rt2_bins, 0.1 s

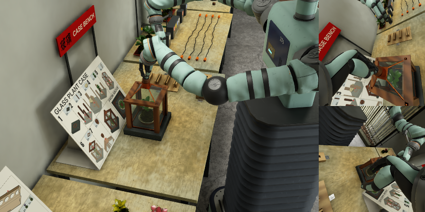R 458 -335 267, 3 1 -100, -12 99 0, 44, tips 13 11 104, 18 67 105, 3 67 106. L 534 -123 263, 0 0 -100, -41 91 0, 0, tips 10 -38 103, 18 -38 104, 3 -41 104. Base. Camera 560 1046 1007, -5 -79 -61, -100 8 -2

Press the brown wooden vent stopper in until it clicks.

0 128 128 128 128 128 128 117 128 128 128 128 128 128 128 128 128 128 128 132 128 128 128 255 128 128 128 128 128 128 128 128 128 128 128 128
